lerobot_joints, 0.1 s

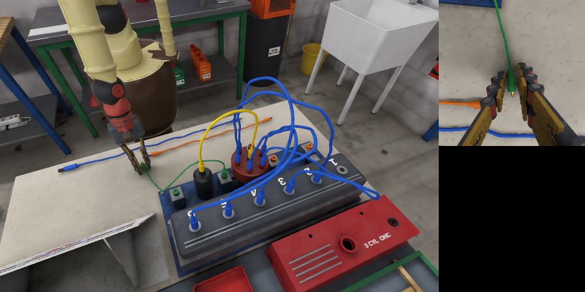R joints -17 21 23 120 46 4 122, 495 157 24, 21 12 -97, 50 -87 1, 18. Torso joints 256. Base. Camera 949 444 659, -65 -3 -76, -2 100 -2
{"j1.pos": -17.0, "j2.pos": 20.5, "j3.pos": 23.1, "j4.pos": 119.7, "j5.pos": 45.6, "j6.pos": 4.0, "j7.pos": 121.8, "grip.pos": 14, "t1.pos": 255.6, "forward.pos": 0.0, "left.pos": 0.0, "turn_left.pos": 0.0}

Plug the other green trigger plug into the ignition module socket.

{"j1.pos": -16.8, "j2.pos": 29.9, "j3.pos": 7.9, "j4.pos": 126.3, "j5.pos": 35.5, "j6.pos": 5.3, "j7.pos": 130.3, "grip.pos": 14, "t1.pos": 255.6, "forward.pos": -0.2, "left.pos": -0.1, "turn_left.pos": 0.0}
